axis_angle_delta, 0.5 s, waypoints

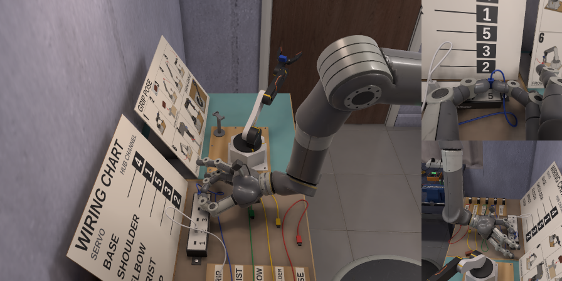R 685 205 51, 91 26 -32, 28 -96 2, 4, tips 0 -16 159, 30 93 177, 0 11 161, -30 93 177. Camera 321 830 888, 34 -66 -66, -91 -42 -5

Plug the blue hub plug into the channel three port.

position: 0.0 0.0 -1.0; rotation: -0.20 0.97 -0.16 0.3; gripper: 0.0; thumb: 0.0 1.8 -1.1; index: 0.0 0.0 0.0; middle: 0.0 -2.6 -1.8; ring: 0.0 0.0 0.0
